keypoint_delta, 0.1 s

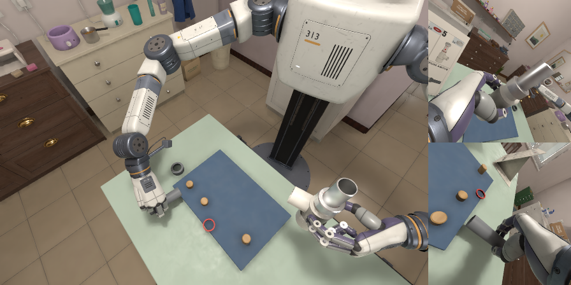R -211 656 203, -18 97 -17, 59 -3 -80, 25, tips 15 26 124, 23 65 125, 6 65 125, -10 41 57, -21 41 51. L 208 450 124, -71 23 66, 66 -8 74, 44, tips 12 -17 124, 25 -76 126, 6 -77 126, -10 -42 56, -22 -41 51. Base. Camera 1529, -3 83 56, 100 4 0

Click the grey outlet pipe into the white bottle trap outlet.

R533480512501495475476492494t504535486i498481494m499482492r500501499l500500500 L500500500490500489510498512t506460486i498519496m499521493r500500500l501501500 B500500500
